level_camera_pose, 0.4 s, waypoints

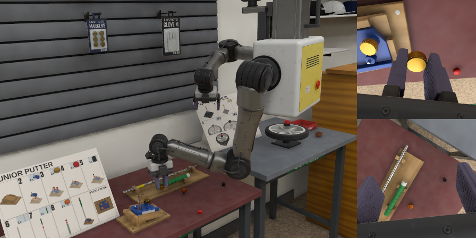R 123 402 1655, 10 88 46, 98 0 -21, 94. L -99 655 1358, 0 100 0, 93 0 36, 24. Base. Camera 774, -1 27 96, 100 4 0
R531600664510588546598500479094 L475664590500600500593500536024 B500500500

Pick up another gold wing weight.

R531601664 L454667574500600500535500594019
